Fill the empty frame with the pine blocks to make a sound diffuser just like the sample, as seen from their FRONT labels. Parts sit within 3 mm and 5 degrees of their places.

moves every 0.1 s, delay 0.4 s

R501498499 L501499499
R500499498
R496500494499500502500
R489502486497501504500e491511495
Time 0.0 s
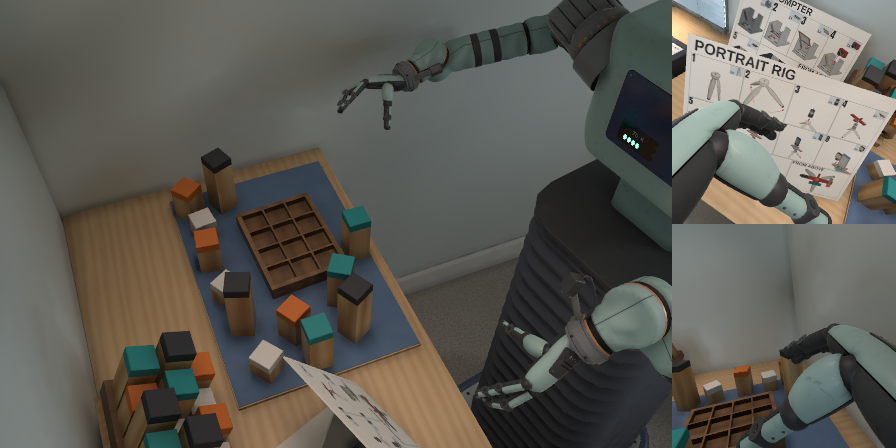C550 R519734521467549419407469520081t513490603i518589604m503590605e625701554 L559711367437558552535462586080t513510603i518411604m503411605e654715337

R482505476496502505500e484516492 L500499500
R476507466495502506500e478523487
R470509455494502507500e471529482
R465511442495502506500e463531477
R463512428496501504500e457531471
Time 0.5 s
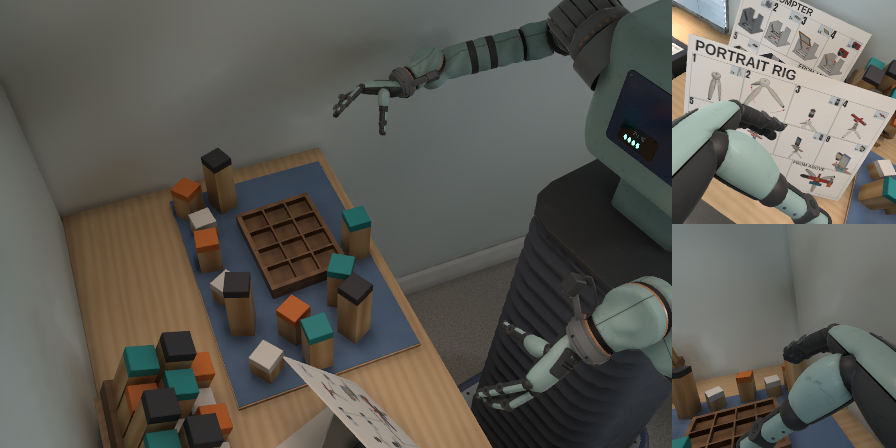C550 R514735515464544418409466522081t513490603i518589604m503590605e621706552 L560711367437558551535462586080t513510603i518411604m503411605e654715337

R463511415499499502500e450529465
R465510404503496500500e445524460
R469508395508492499500e440517455
R475506390515487500500e436508452
R482502391522483502500e435498450
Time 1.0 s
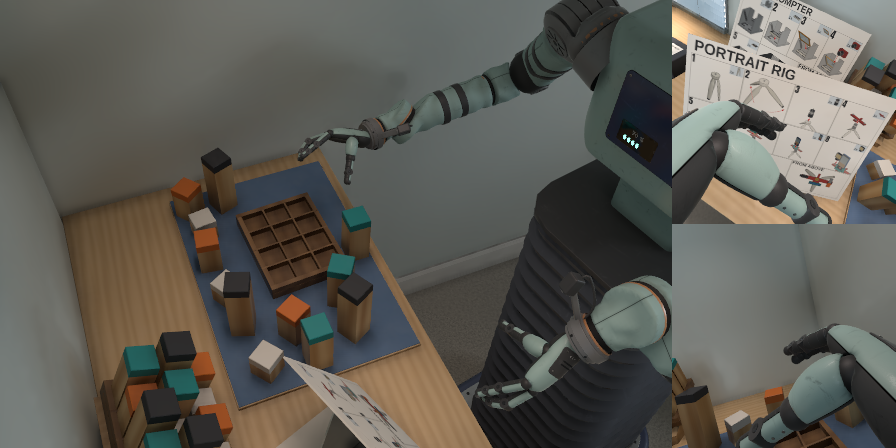C550 R495741480459533415413459527081t513490603i518589604m503590605e599723537 L559712367437558551535462586080t513510603i518411604m503411605e654715337

R488497397527479505500e436488450
R493493408530476509500e439478450
R494489422532475513500e443470452
R491483438532475516500e448463456
R487479454530476517500e454459460
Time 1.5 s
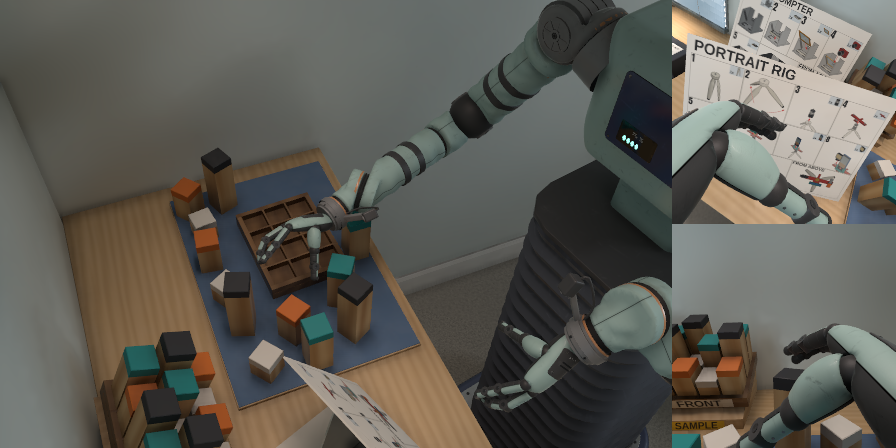C550 R484746422479557421412454490081t513490603i518589604m503590605e566725509 L559712367437558551535462586080t513510603i518411604m503411605e654715337

R484474468528478518500e462457464
R483470478524480518500e470458469
R484469486520482516500
R486471491516485514500
R489474494511488511500
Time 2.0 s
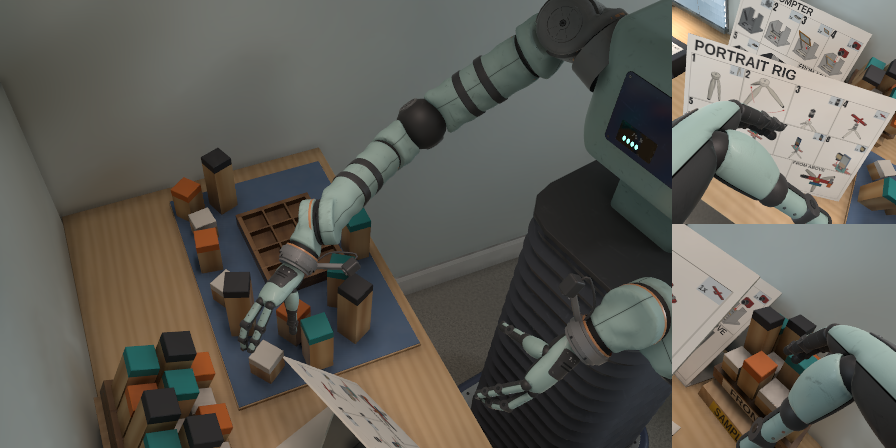C550 R478739391484588456446455429081t513490603i518589604m503590605e540706486 L559712366437558552535462586080t513510603i518411604m503411605e654715337

R493480496508492507500
R497488498504496504500
R500494500501498502500e498494498
hold
hold
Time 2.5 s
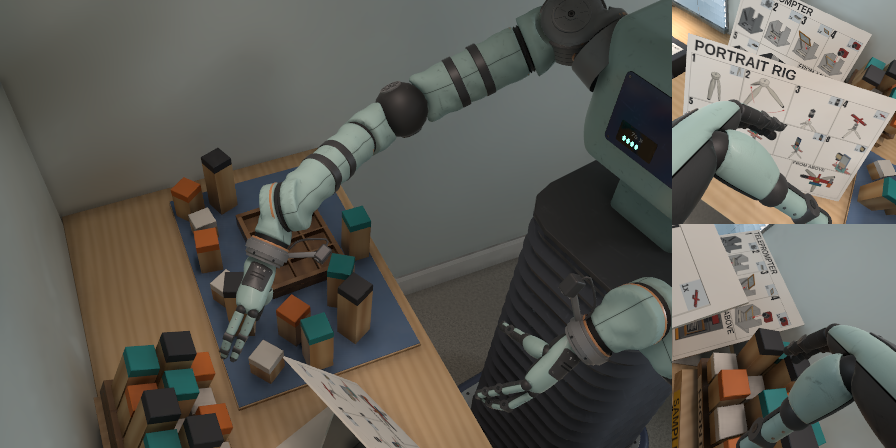C550 R470725386472593475476468408081t513490603i518589604m503590605e532690475 L559712367437558552535462586080t513510603i518411604m503411605e654715337

hold
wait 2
R502497501
R503497501
hold
hold
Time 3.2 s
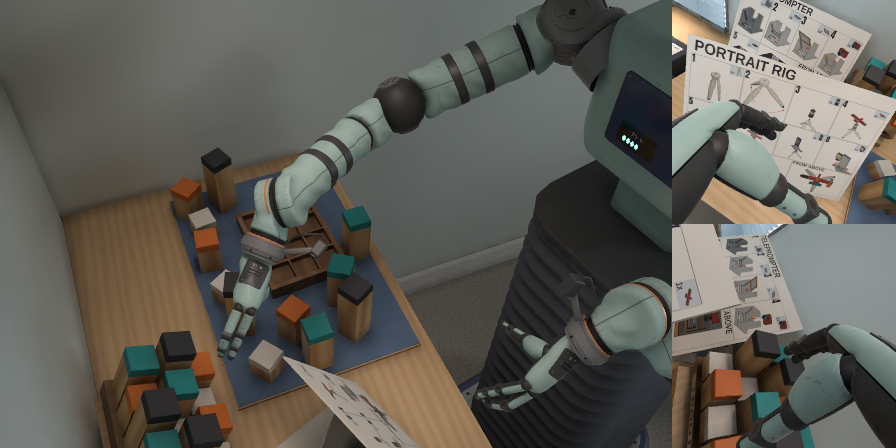C550 R470724386471592475479468408081t513490603i518589604m503590605e531689475 L559712367437558552535462586080t513510603i518411604m503411605e654715337

R501498501
Rt500502501i500498501m500498500 Lt500498501i500502501m500502500
Rt500507501i500493501m500492500 L499497499499501500500t500493501i500507501m500508500
Rt500511501i500489501m500488500 L497494498497503500500t500489501i500511501m500512500
Rt500507500i500492500m500489500 L493492496494506499500t500488500i500512500m500512500
Rt500505500m500495500 L489490493492508498500t500495500i500504500m500505500
Rt500502500i500499500m500499500 L487489492490510497500t500496500i500504500m500504500
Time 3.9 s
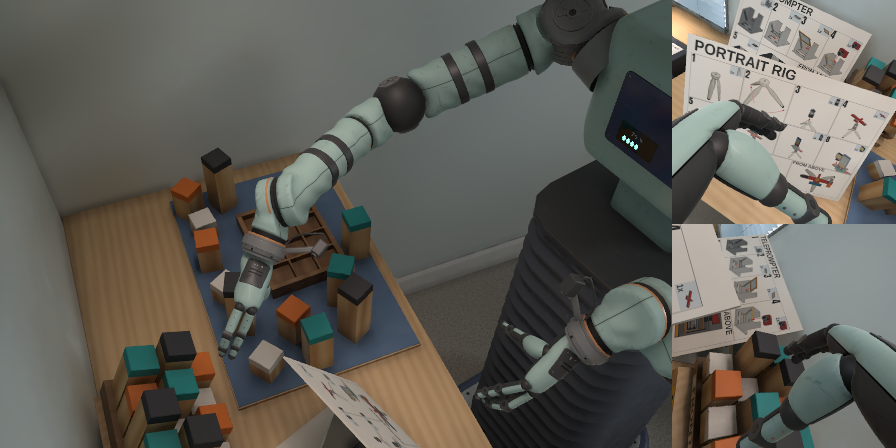C550 R470724386471592475479468408081t513491604i518588605m503589605e531689476 L559711366437558552535462586080t513509604i518412605m503411605e653715337

Rt500511501i500493501m500497500 L486489492488512497500t500494500i500504500m500503500
Rt500503500i500498500m500499500 L485490492487513497500t500498500i500501500m500502500
Rt500508500i500495500m500497500 L485491493487513498500t500496500i500501500m500501500
Rt500497500i500502500m500501500 L486492493487513498500t500501500i500499500
Rt500497500i500502500 L487492494487513497500
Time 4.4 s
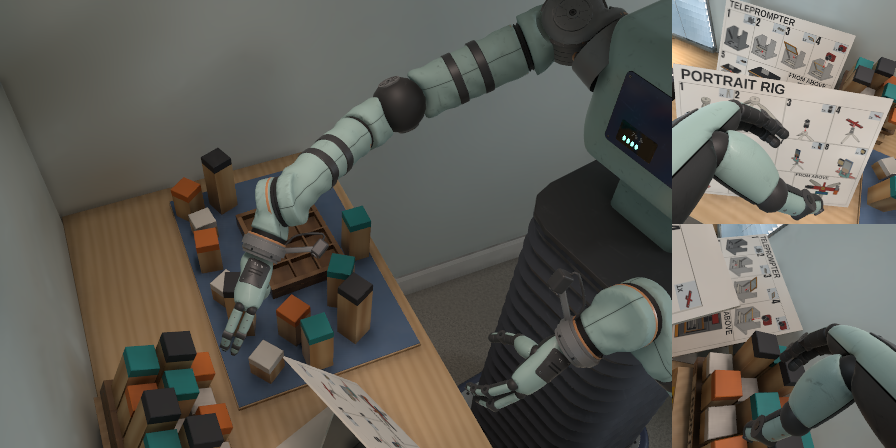C550 R470724386471592475479468408065t513500604i518578605m503578605e531689476 L554708363447567551546473584061t513498604i518424606m503424605e646707332

Rm500501500 L487493494487513497500
L487494494487512498500
L487494495487512498500
L487494496487513497500
L487495496487513497500
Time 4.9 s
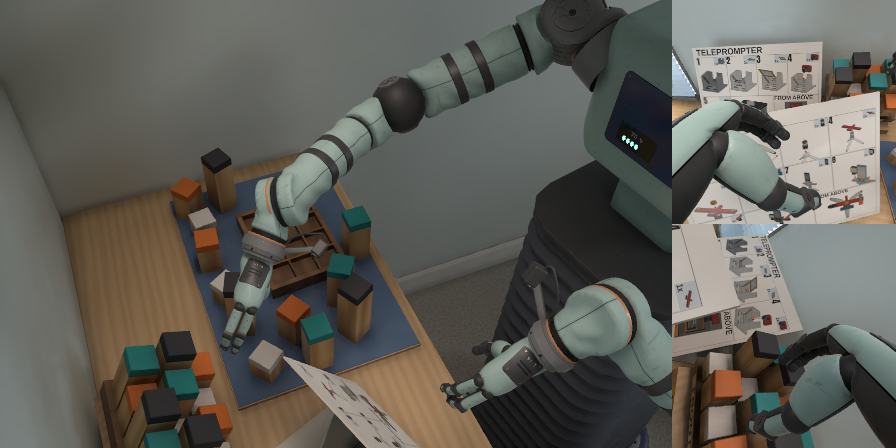C550 R470724386471592475479468408060t513504605i518576606m503577605e531689476 L546704359464582544566489575057t513495604i518425605m503425605e638698328

L487495496488513497500
L488495496488513497500
L488495495487513498500
L488496495487513498500
L487496496487513497500
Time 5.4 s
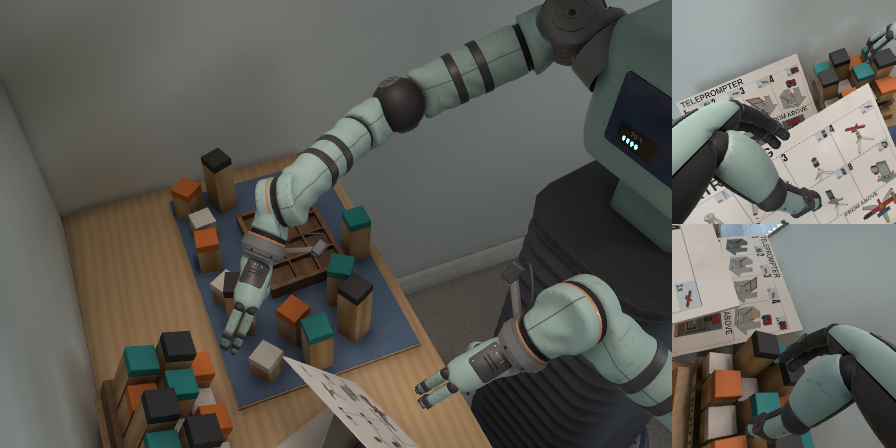C550 R470724386471592475479468408061t513503605i518576606m503577605e531689476 L539703355478593530582501558057t513495604i518425605m503425605e630691328

L487496496487512497500
L487496496487512498500
L487496496487513498500
L487497496487513497500
L486497496487513497500
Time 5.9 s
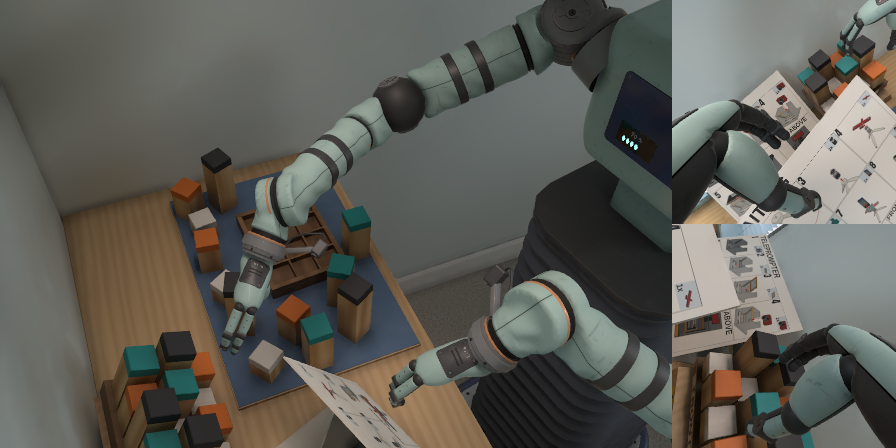C550 R470724386471592475479468408061t513503605i518576606m503577605e531689476 L531701351489599511594507534057t513495604i518425605m503425605e623685330

L485497496487513498500
L485498495487513498500
L484498495488513498500
L484499496489511498500
L485500497490509498500
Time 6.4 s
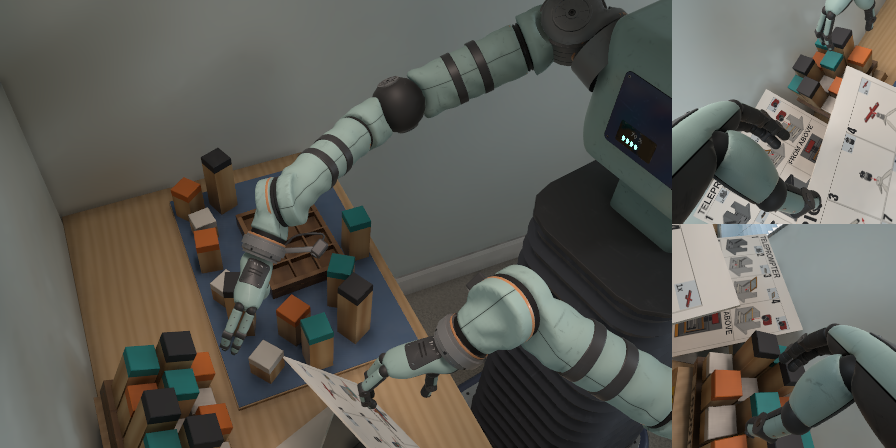C550 R470724386471592475479468408061t513503605i518576606m503577605e531689476 L523701348495599488599506509057t513495604i518425605m503425605e615679333

L489500498492507499500
L494500500495505500500
L498499501498502500500
hold
hold
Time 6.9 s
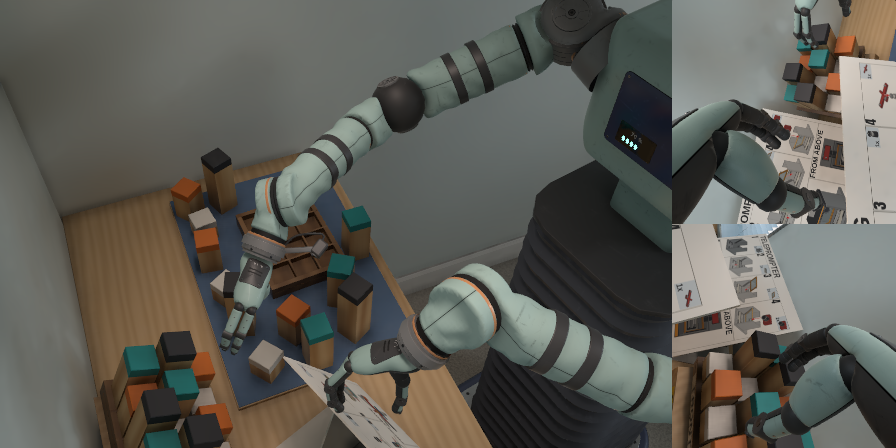C550 R470724386471592475479468408061t513503605i518576606m503577605e531689476 L514701345495595469599501487057t513495604i518425605m503425605e608675338

hold
hold
L502498500
L503497500
hold
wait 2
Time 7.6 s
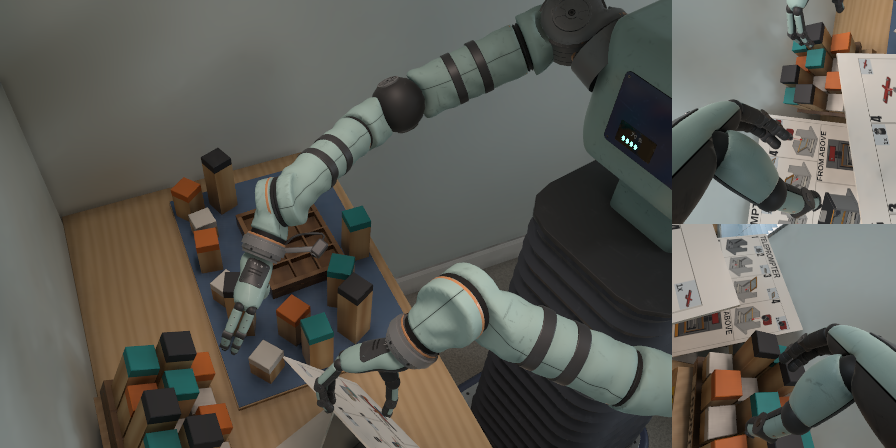C550 R470724386471592475479468408061t513503605i518576606m503577605e531689476 L513701345494594466599500484057t513495604i518425605m503425605e608675339

B501499493
B503496479
B505492463
B506489449
B507487439
B508486434
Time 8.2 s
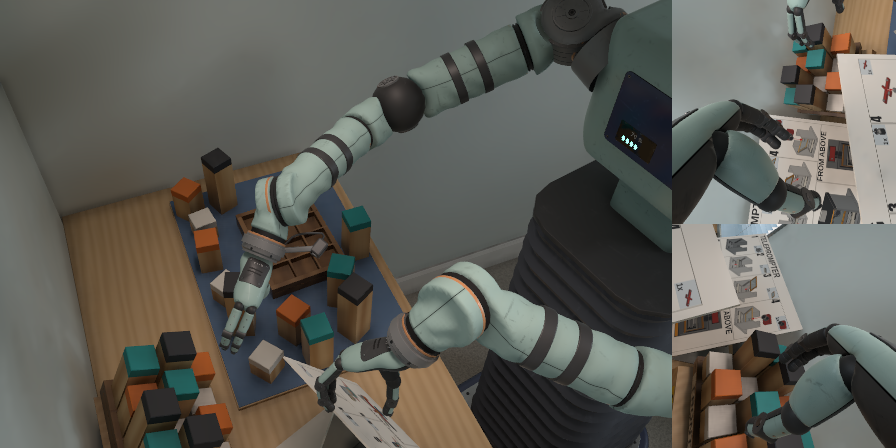C550 R469724388470592476477468408061t513503605i518577606m503577605e531689479 L511701347494594466598500482057t513495604i518425605m503425605e604675340

B508486434
B507488439
B506490449
B505493463
B503496480
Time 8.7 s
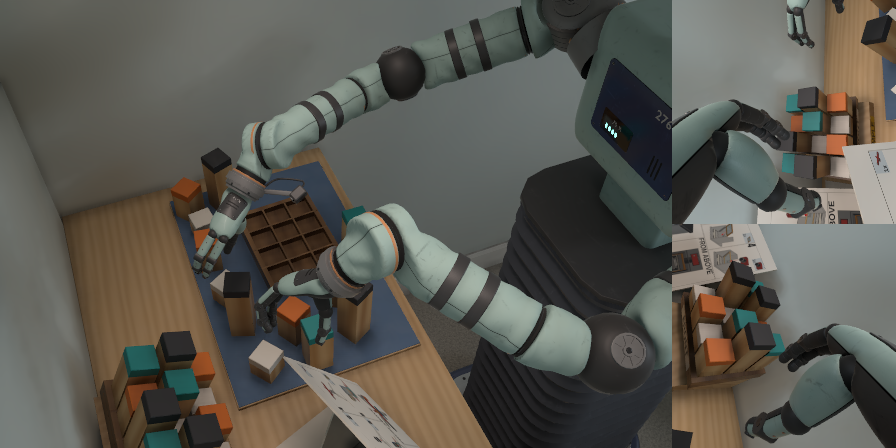C550 R454724430466592482458468415061t513503605i518577606m503577605e535689507 L486701380487594468592500462057t513495604i518425605m503425605e575675354

hold
hold
hold
hold
hold
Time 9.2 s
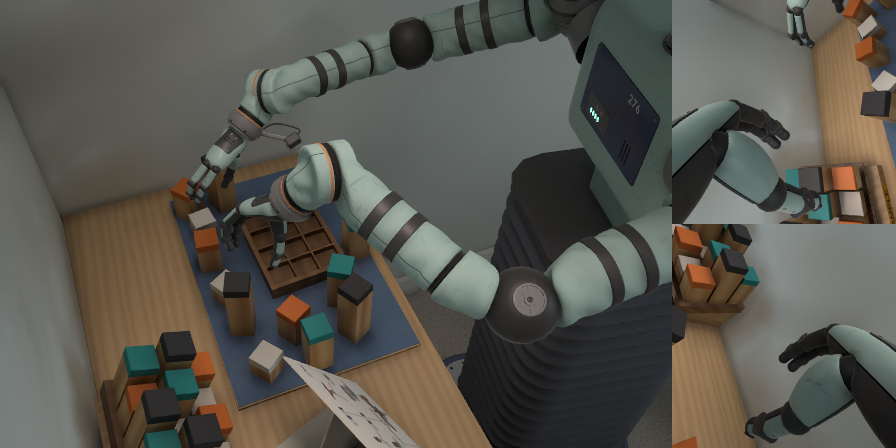C550 R450724459464592487446468422061t513503605i518577606m503577605e540689520 L475701405482594470586500449057t513495604i518425605m503425605e561675364

hold
hold
hold
hold
R502500499 L502500499
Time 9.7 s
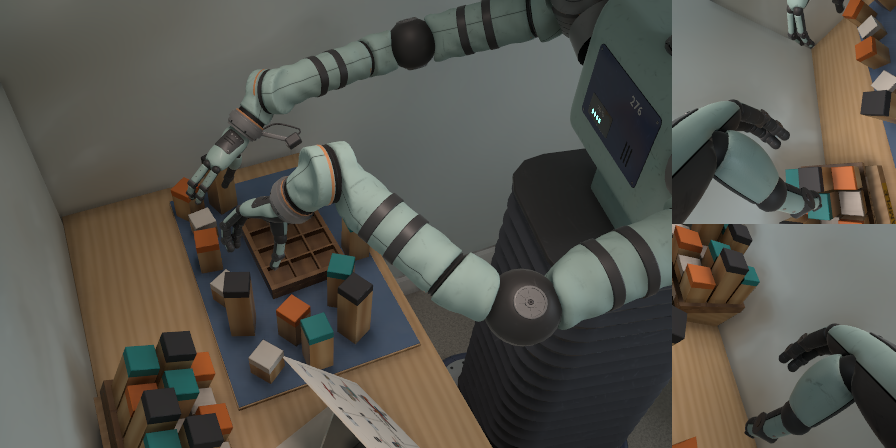C550 R450724458464592487447468422061t513503605i518577606m503577605e540689520 L475701404482594471586500449057t513495604i518425605m503425605e561675364

R502506500e499509496 L501506500e499509502
R502513500e499519497 L501513500e497519502
R501520500e498526498 L501520500e497525501
R500524499e498527498 L500524500e497527500
R501523499500500500500e498526499 L501523500500500500500e497526500
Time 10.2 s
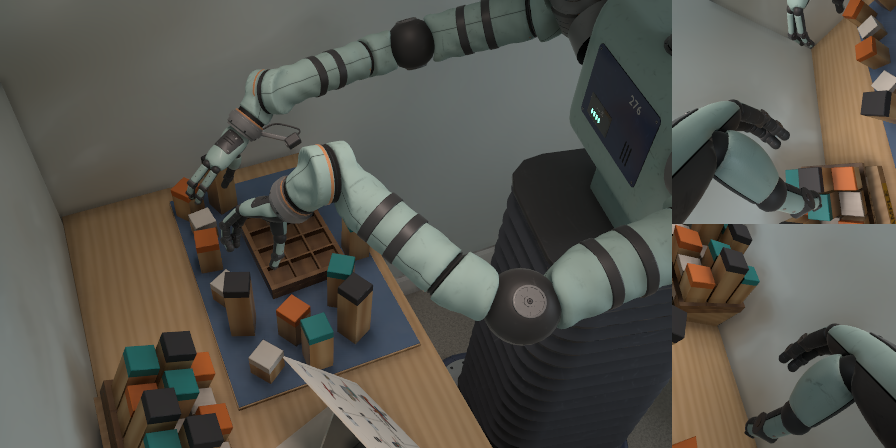C550 R450725458464592487447468422061t513503605i518577606m503577605e540690520 L475701404482594471586500449057t513495604i518425605m503425605e561676364

R502519500e497524500 L502519500e496524500
R502516500500500500500e497523501 L502517499500500500500e496523499
R502517500e496524501 L502517500e495523499
R502518500e496524502 L501518500e495524499
R501518500e496524502 L501518499e495523498
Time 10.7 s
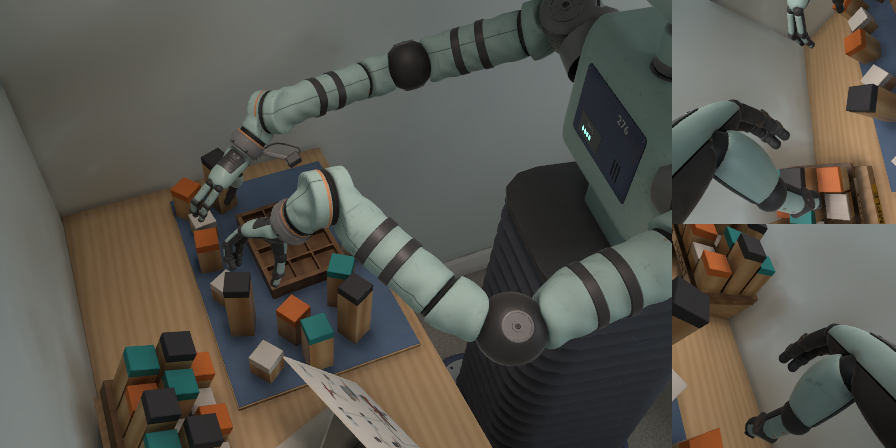C550 R450738458464592487446469422061t513503605i518577606m503577605e540705520 L475714404483594471586500449057t513495604i518425605m503425605e560691364

R501517500e496523502 L501517499e495523498
R502517500e496523502 L501517500e495523498
R502516500e496523502 L502517500e495523498
R502516500e495523503 L502516500e494523498
R502515500e494522504 L502515500e493522497
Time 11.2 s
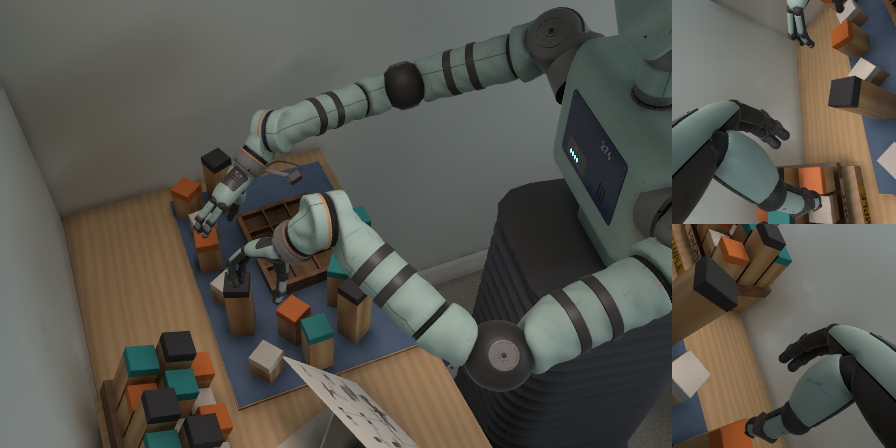C550 R450749458464593488446469422061t513503605i518577606m503577605e538718523 L475725404483594471586500449057t513495604i518425605m503425605e558704362

R501510499e494521505 L502511500e493520497
R501503500e495514503 Le494513498
R502498500e497505501 L502498500
R502496500500500501500
hold
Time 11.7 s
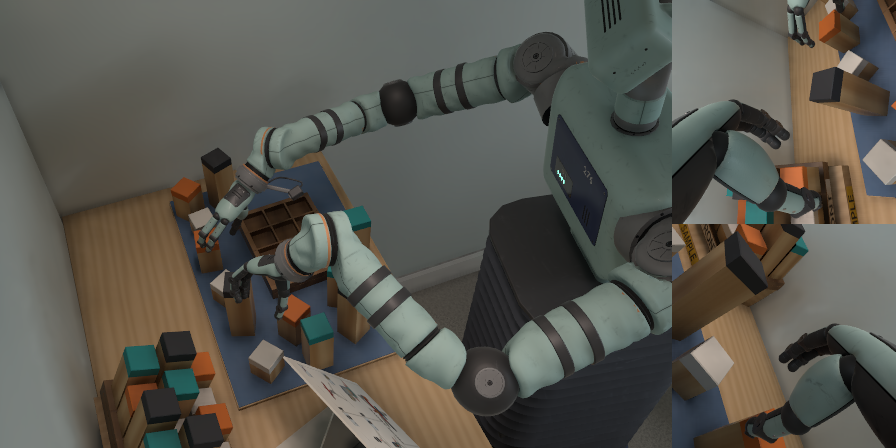C550 R450759458464593488446469422061t513503605i518577606m503577605e536731526 L475735404483594471586500449057t513495604i518425605m503425605e555716359

hold
hold
R501500499 L500504500
L500510501
L500520502
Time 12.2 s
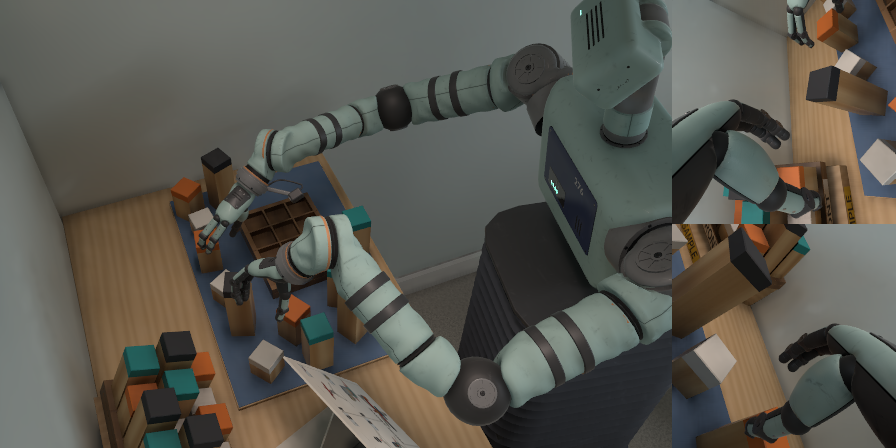C550 R450758458463592488447468422061t513503605i518577606m503577605e535732527 L475735405483594471586500449057t513495604i518425605m503425605e554717359

L500530502
L500539501500501501500
L500545500
L501542501
L501535501
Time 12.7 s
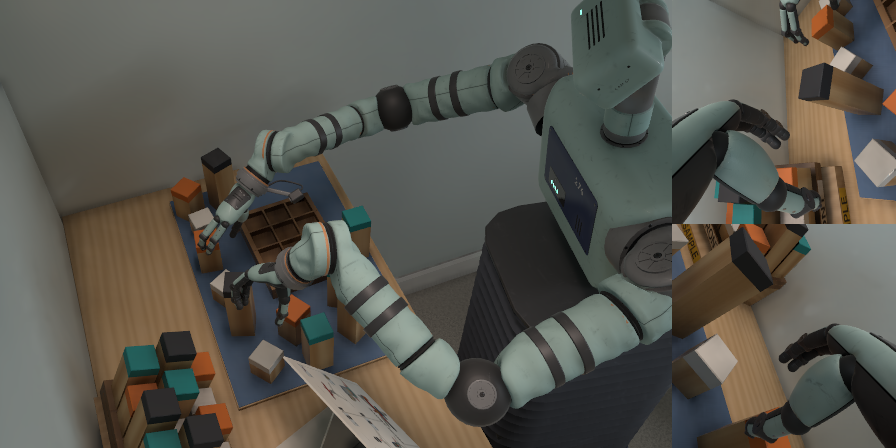C550 R450759458463592488447468422061t513503605i518577606m503577605e535732527 L475740405483594471586500449057t513495604i518425605m503425605e555720360

L501524500
L502514500
L502505500
hold
hold
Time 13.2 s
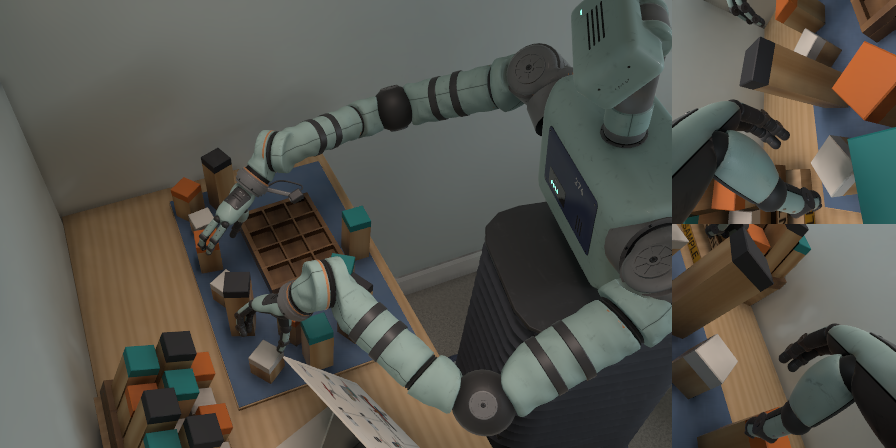C550 R450759458463592488447468422061t513503605i518577606m503577605e535732527 L474764406482594471586500448057t513495604i518425605m503425605e560731361

R502499495 L501499500
R503501489
R505506481
R507511475500501500500
R507518475
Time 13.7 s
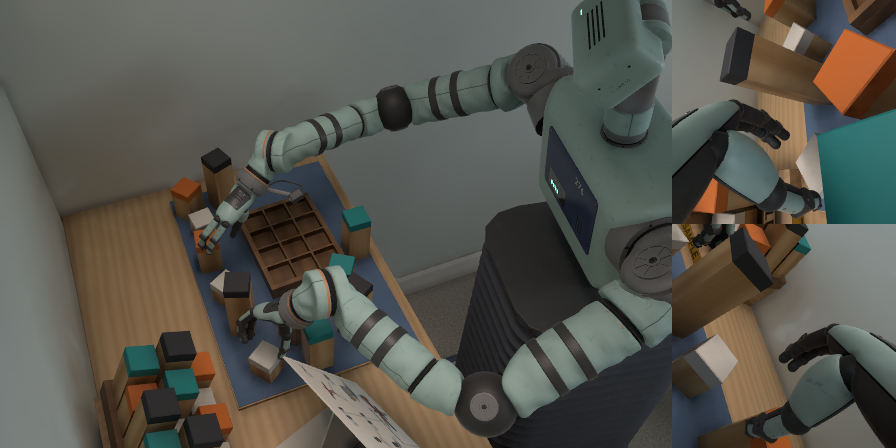C550 R450759458463592488447468422061t513503605i518577606m503577605e535732526 L474766406482594471586500448057t513495604i518425605m503425605e560732362

R505524479500501499500
R504526488
R503525496
R502518499
R501511500
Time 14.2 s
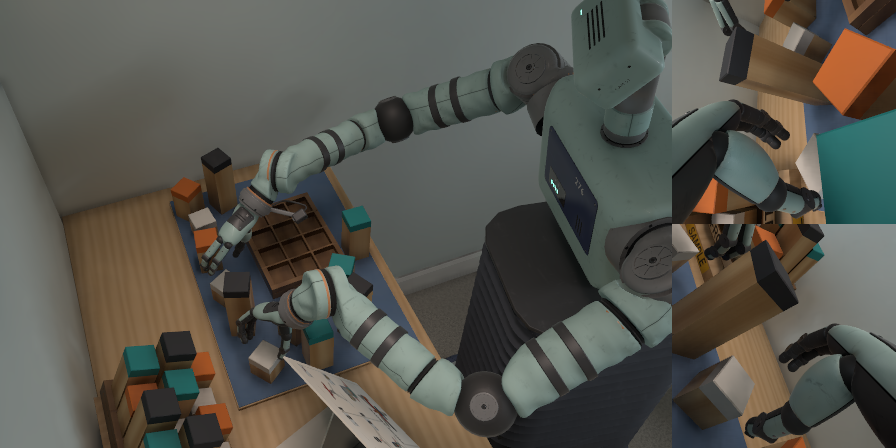C550 R452766447464592488446469422061t513503605i518577606m503577605e535737518 L474767406482594471586500448057t513495604i518425605m503425605e560732362

R501505500
hold
hold
R502498500
Rt500502500i500498500m500497500
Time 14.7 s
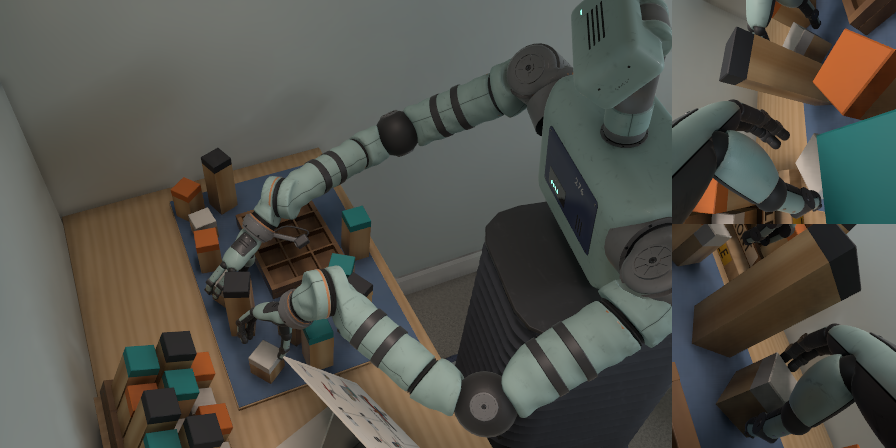C550 R453777445464593488445469422061t513503605i518577606m503577605e537740515 L474767406482594471586500448057t513495604i518425605m503425605e560732362

Rt500507500i500493500m500492500
Rt500511500i500489500m500488500
Rt500510500i500489500m500488500
Rt500510500i500489500m500488500
Rt500503499i500498499m500499499
Rt501515498i500493499m500497499
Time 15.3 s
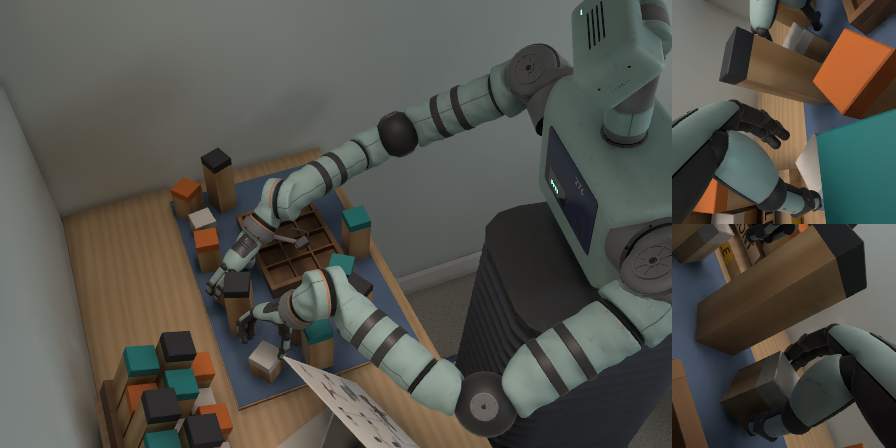C550 R453777445464593488445469422050t513508605i518571606m504570605e537740515 L474767406482594471586500448057t513495604i518425605m503425605e560732362

R501494502500501500500t502527494i499487497m500494497
R501488504500503500500t502529493i499484497m500492498
R503480508500505500500t502530492i499481496m500488497
R508474513500506500500m500487497
R517472521501510500500i500480495
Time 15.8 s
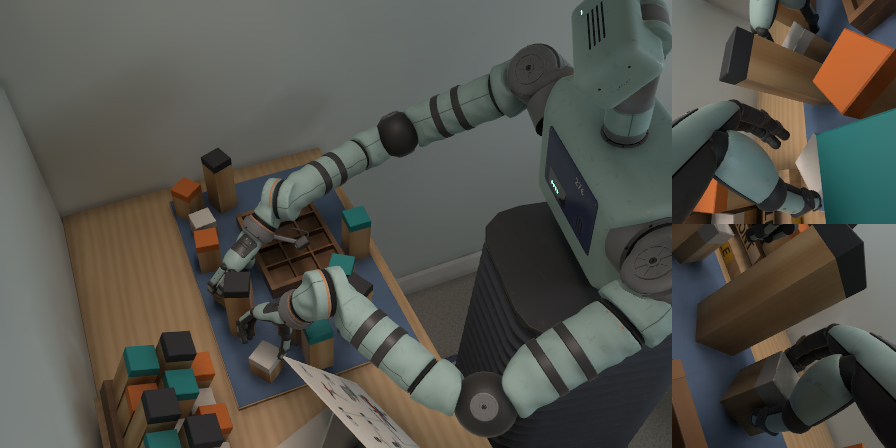C550 R453777445464593488445469422043t513511605i518566605m503566605e537740515 L474767406482594471586500448057t513495604i518425605m503425605e560732362

R525475528501513499500t501529492i500481496m501488497
R532482530501515499500
R536490530501516499500
R539496529502515498500
R540500527502514498500
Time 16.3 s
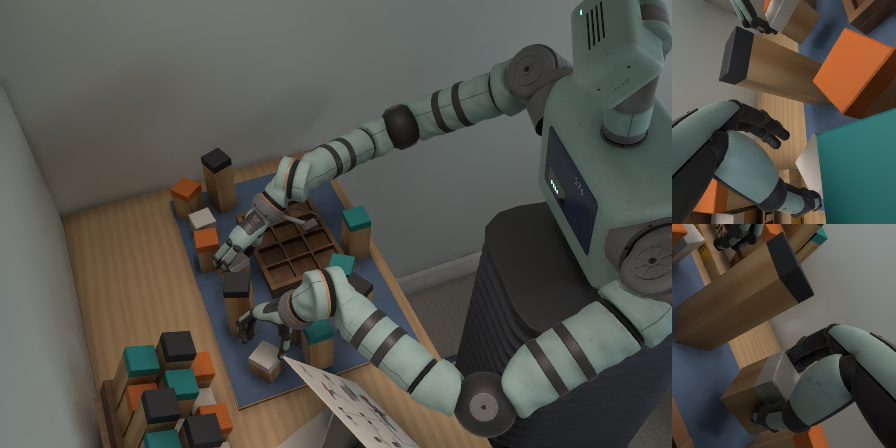C550 R459764455463593495433470432040t513512605i517565605m503565605e541742525 L474767406482594471586500448057t513495604i518425605m503425605e560732362

R536504520501512499500
R530506513501509499500
R522506506501505499500
R514504500501503499500
R507502498
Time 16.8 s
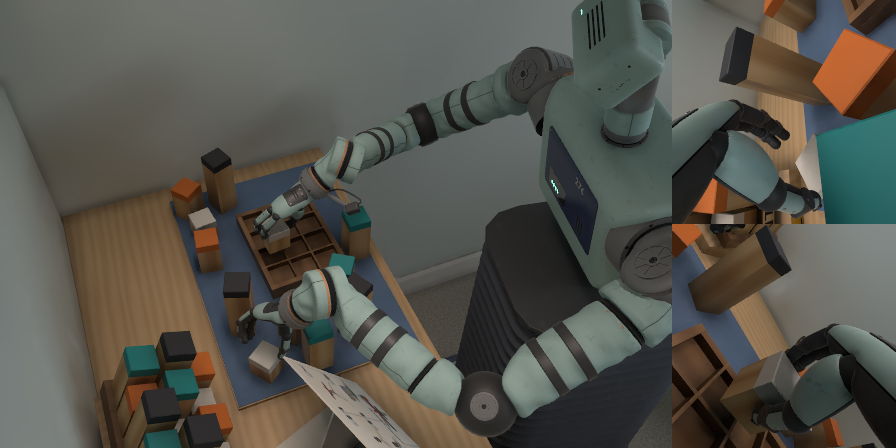C550 R479763470465594506417472452040t513512605i517565605m504565605e555751535 L474767406482594471586500448057t513495604i518425605m503425605e560732362

hold
hold
hold
R500500499500499499500
R499502498
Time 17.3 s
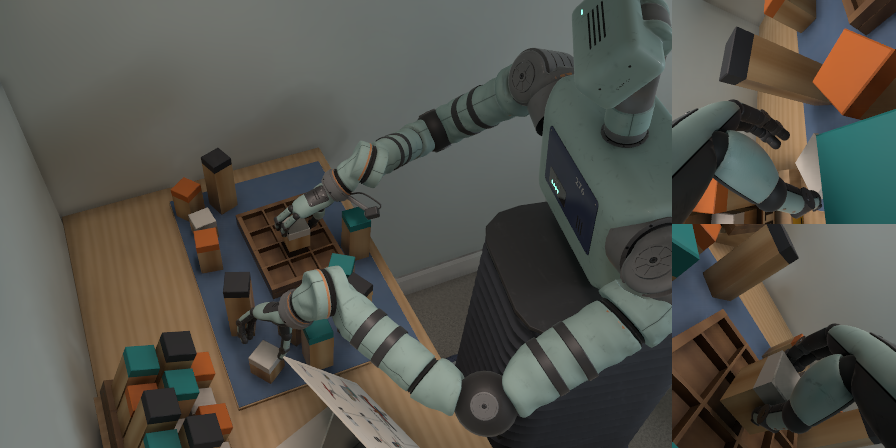C550 R485765472467594509414474456040t513512605i517565605m504565605e559755535 L474767406482594471586500448057t513495604i518425605m503425605e560732362

R499503498499499499500
R500503499499499499500
hold
hold
R501499500
hold
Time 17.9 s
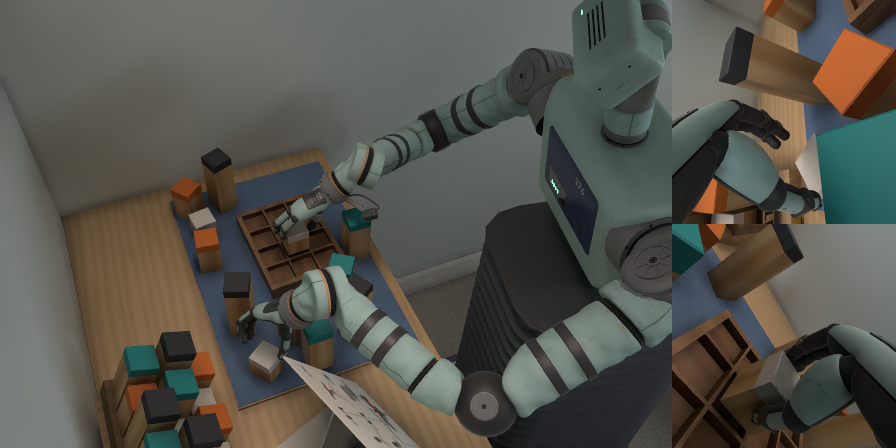C550 R484767471468595508414475455040t513512605i517565605m504565605e559755535 L474767406482594471586500448057t513495604i518425605m503425605e560732362

hold
R501499500
R501501500501500499500
R501502500
R501502500500500500500
R502503500
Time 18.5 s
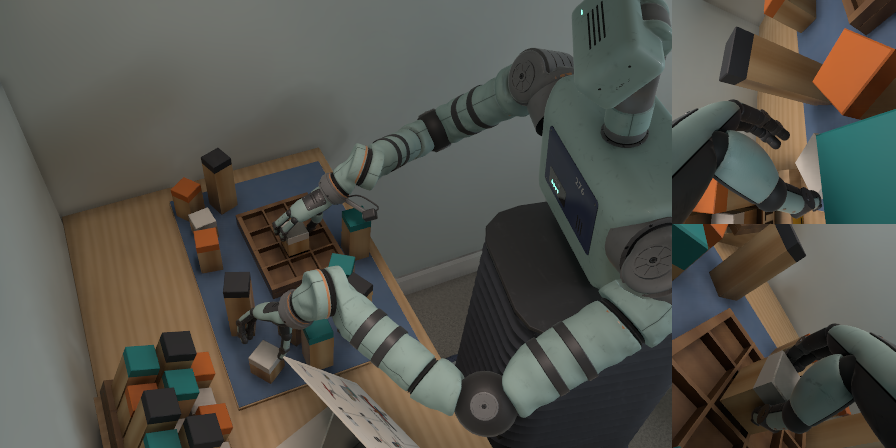C550 R484768471469595508414475455040t513512605i517565605m504565605e559755535 L474767406482594471586500448057t513495604i518425605m503425605e560732362

R502503500
R501502500
R501503500
R501503500
R501502499
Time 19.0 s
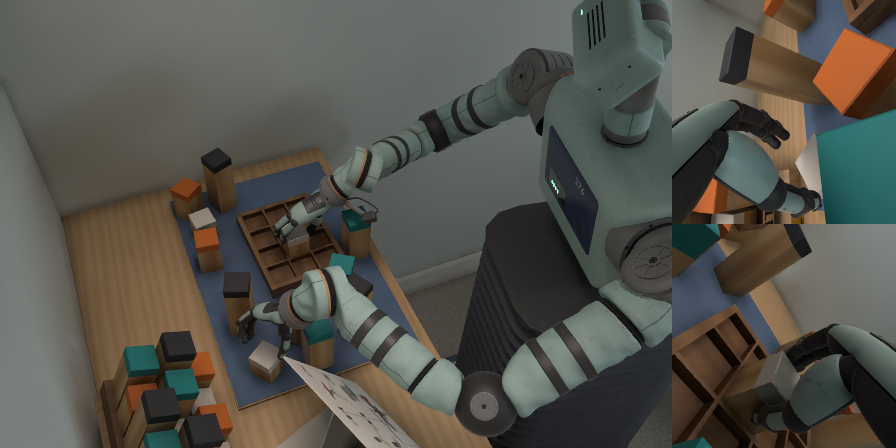C550 R484770471469595508414476455040t513512605i517565605m504565605e560755535 L474767406482594471586500448057t513495604i518425605m503425605e560732362

R501501499
hold
hold
R501499500t500516498i500491499m500494499
Rt501500500i500499500m500499500
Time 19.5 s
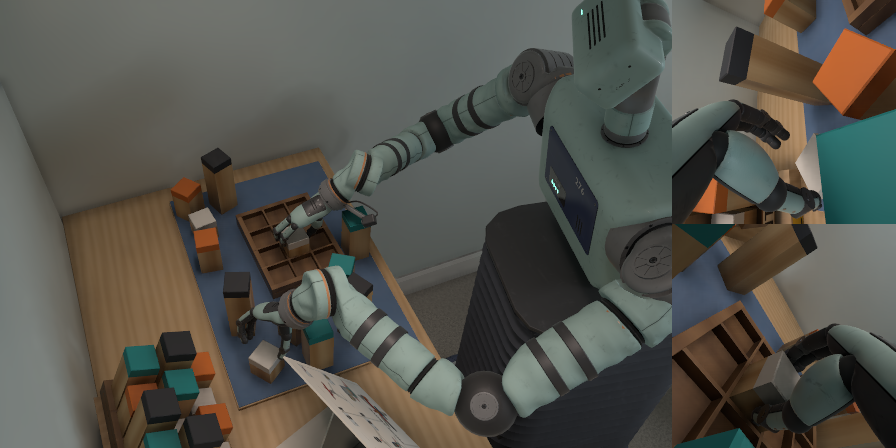C550 R484772471469595508414476455040t513512605i517565605m504565605e561756535 L474767406482594471586500448057t513495604i518425605m503425605e560732362

Rt500499500i500501500m500501500
Rt500499500i500502500m500502500
Rt500499500i500502500m500502500
R501498500t500498500i500503500m500503500
R501493500t500492499i500508500m500508500
R501486500t500492499i500509500m500509500
R499477499500501501500t500494500m500507500
R494470499500503501500i500503500m500503500
R482470497500505502500
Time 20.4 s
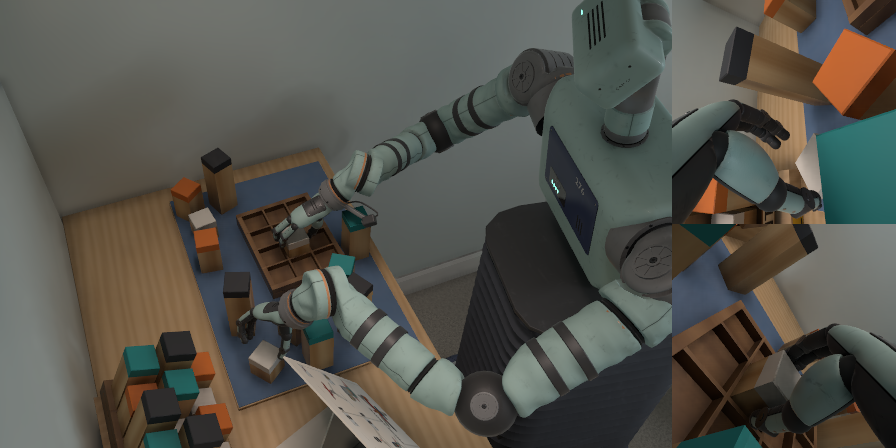C550 R484771471469595508414476455050t513508605i518570605m503570605e560755535 L474767406482594471586500448057t513495604i518425605m503425605e560732362

R468474496500507503500
R457481495499509504500t500501500
R452489494499510504500
R450495494499508504500e473479477
R451499494500505503500
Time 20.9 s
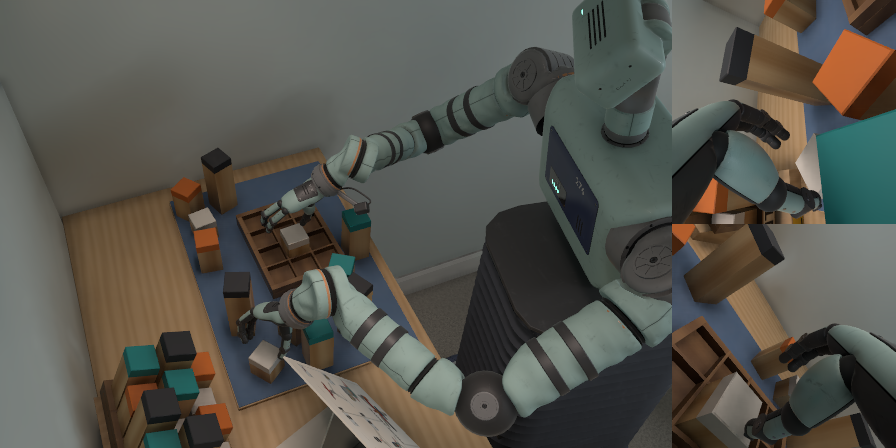C550 R476758470467594510412474461063t513501605i518576605m503576605e552752529 L474767406482594471586500448057t513495604i518425605m503425605e560732362

R456502496500503502500
R463505496
R474505498
R485503499
hold
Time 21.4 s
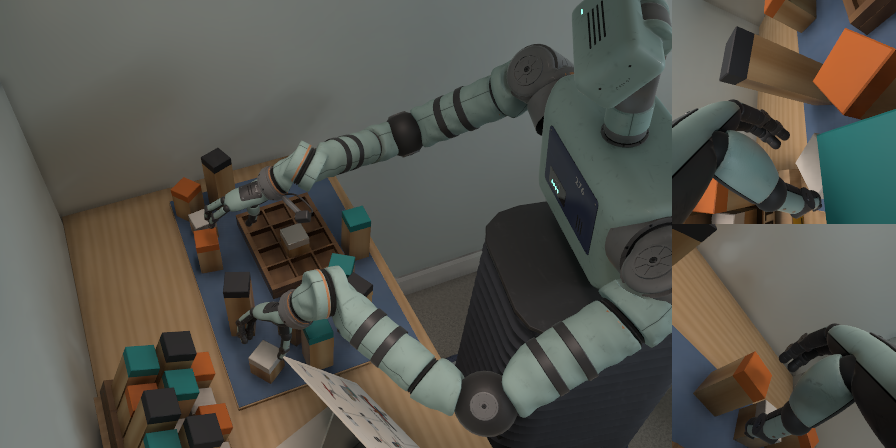C550 R449757467465593514409470473062t513502605i518576605m503576605e539741517 L474767406482594471586500448057t513495604i518425605m503425605e560732362

R500499500
hold
hold
R501503500
R501509500
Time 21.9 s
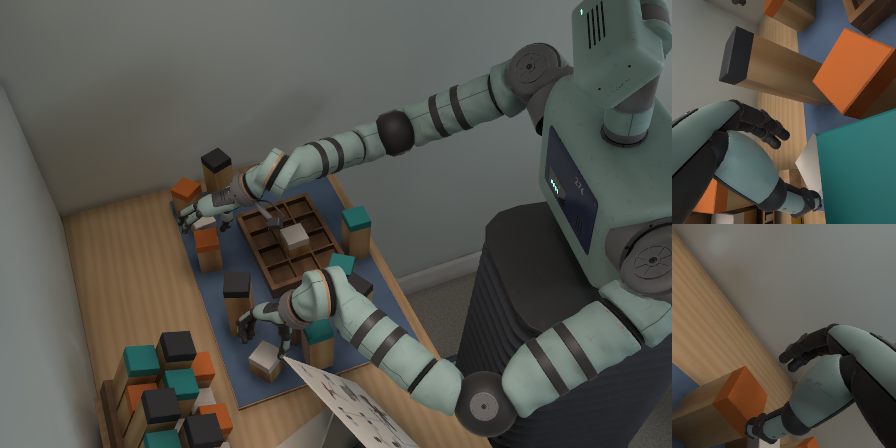C550 R441759466464592514409469473062t513502605i518576605m503576605e535737513 L474767406482594471586500448057t513495604i518425605m503425605e560732362

R501517500
R501521500
R501517500
R501511500
R502505500
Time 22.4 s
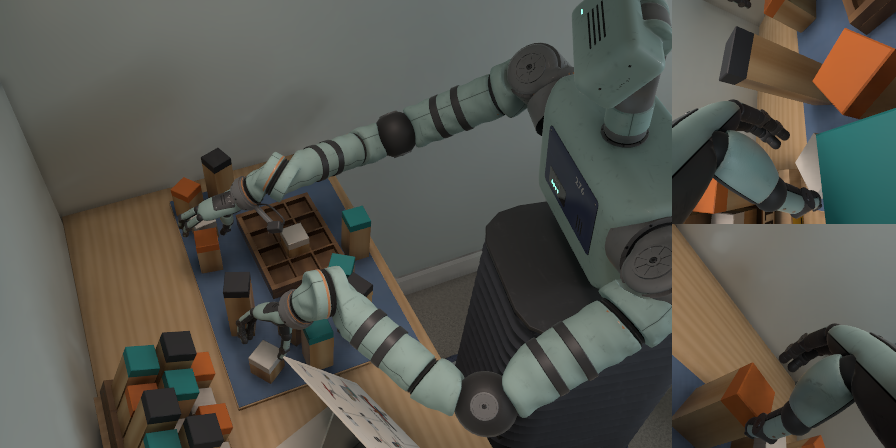C550 R441763466464592514409469473062t513502605i518576605m503576605e536738513 L474767406482594471586500448057t513495604i518425605m503425605e560732362

hold
hold
R501498500
Rt500502500i500498500m500497500
Rt500508500i500492500m500492500
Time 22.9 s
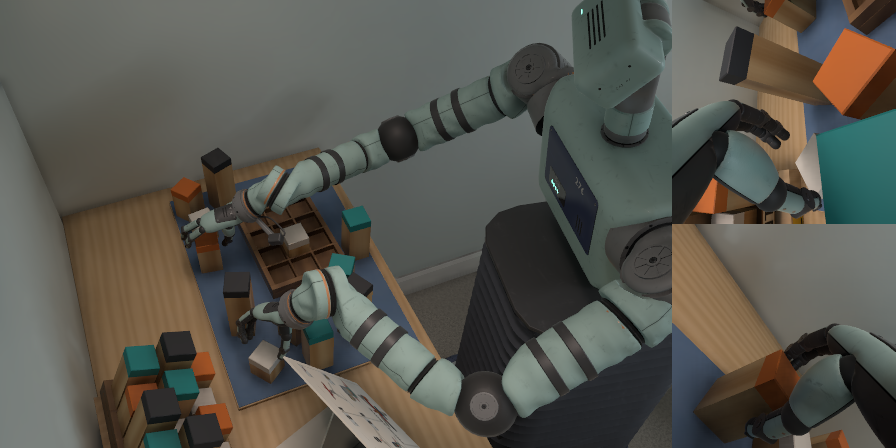C550 R441770466464592514409469473062t513502605i518576605m503576605e537740512 L474767406482594471586500448057t513495604i518425605m503425605e560732362

Rt500511500i500488500m500488500
Rt500511500i500489500m500488500
Rt500510500i500488500m500488500
Rt500504500i500498500m500499500
R502497500t501516498i500493499m500497499
R504494501t502528494i500487497m500495497
R508487503t502529493i499484496m500492497
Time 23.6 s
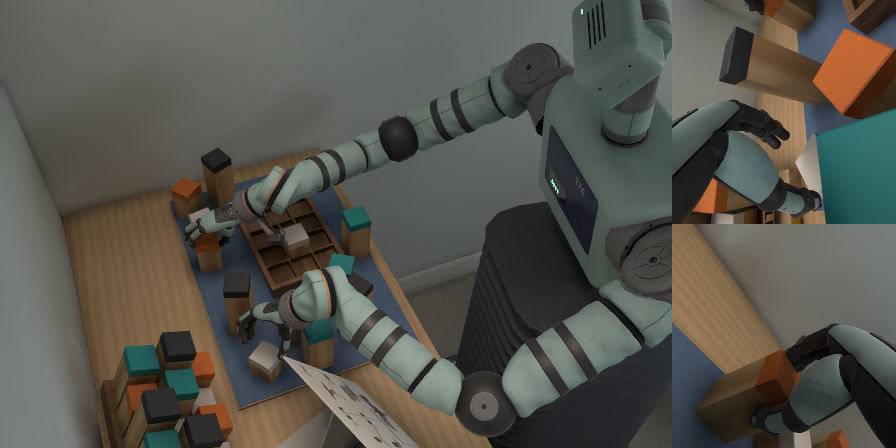C550 R441769466464592514409469473044t513510605i518566606m503566606e537740512 L474767406482594471586500448057t513495604i518425605m503425605e560732362

R517478507t502530492i499480495m500488497
R526470511500498500500e507504522
R534465514500494499500e509502530
R539465516501491498500e510500534
R540470516501490497500
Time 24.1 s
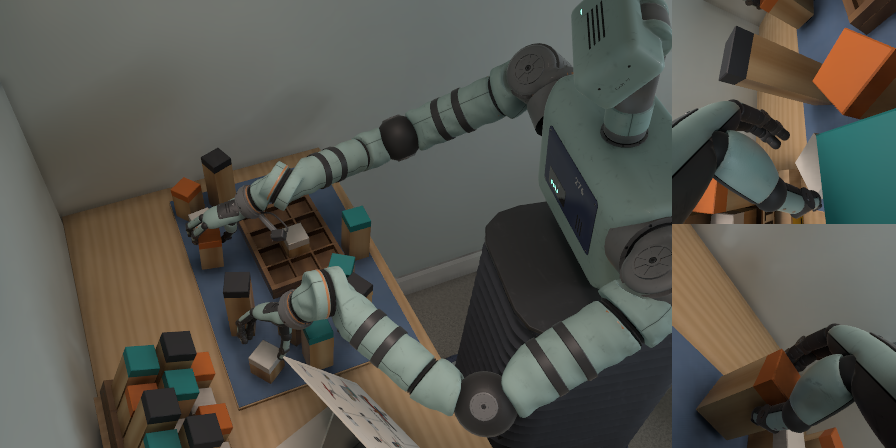C550 R444765468464592513409469473041t513512605i517565605m503566605e539741515 L474767406482594471586500448057t513495604i518425605m503425605e560732362

R536477515501490497500
R526485510501493497500 L501498499
R517493506501496498500
R509496503
hold
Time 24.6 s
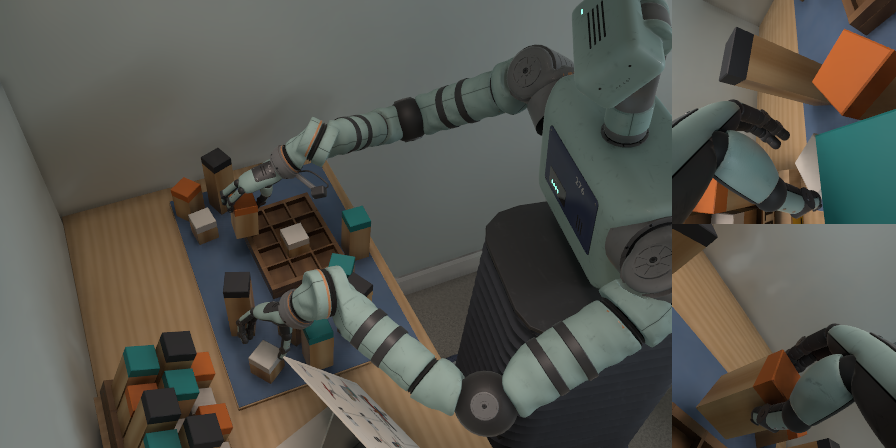C550 R464749476465593509413471459040t513512605i517565605m503565605e545742533 L474767406482594471586500448057t513495604i518425605m503425605e560732362

hold
hold
R501503499500499498500 L502502500
R500508498501498497500t501530491 L502507500
R500518498 L502513500500501500500
R501525499 L502517500
